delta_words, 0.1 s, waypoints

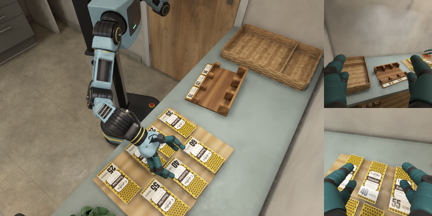R 35 682 313, 73 63 -26, -37 5 -93, 86, tips 19 -51 131, 19 51 131, -19 51 131, -19 -51 131. L 157 459 1254, 59 7 -80, -80 -5 -60, 112, tips 19 66 131, 19 -66 131, -19 -66 131, -19 66 131. Base. Camera 1687, 0 79 62, 100 0 0

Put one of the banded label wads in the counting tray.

R left 16 down 65 near 63 tipaway 1 cw 12 tipleft 7 close 1t500500500i500500500m500500500r500500500 L right 0 B500500500
